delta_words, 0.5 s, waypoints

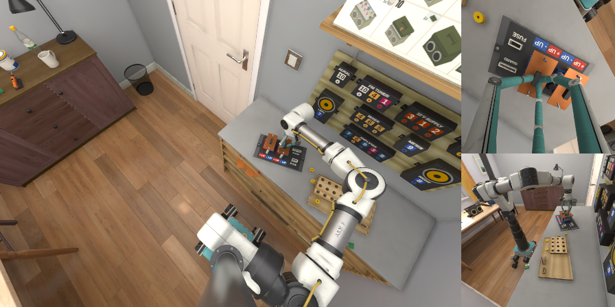R 312 954 475, 1 100 -1, -91 1 41, 7, tips 0 -17 199, 8 3 198, -3 4 199. Base. Camera 1045, 0 92 40, 100 0 0

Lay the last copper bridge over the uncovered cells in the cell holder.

R right 1 down 2 near 1 tipaway 0 open 6t500497500i502502500m496502500 B500501500
